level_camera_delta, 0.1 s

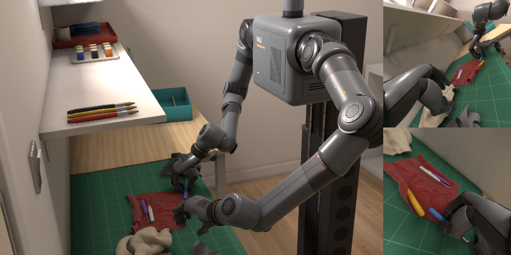R -67 783 1343, 1 100 2, -100 1 -8, 12, tips 17 32 124, 25 62 124, 6 60 125, -14 60 121. L -35 701 1005, -30 90 32, 64 44 -63, 40, tips 17 -19 124, 26 -75 125, 6 -75 125, -15 -75 121. Base. Camera 1581, -2 38 93, 100 6 0

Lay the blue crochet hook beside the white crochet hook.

R500500500500500500498t500501500i500498499m500499500r500497500 L500500500500500500501t500500500i500500500m500500500r500500500 B500500500
